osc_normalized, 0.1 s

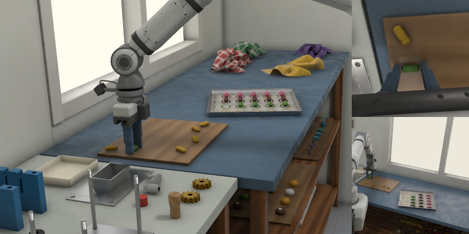R 733 -79 23, 0 0 -100, -36 -93 0, 38. Base. Camera 609 1238 490, 1 -96 -29, -100 0 -5

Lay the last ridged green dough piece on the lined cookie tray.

[0.000, 0.000, 0.000, 0.000, 0.000, 0.000, 0.37, 0.000, 0.000, 0.000]
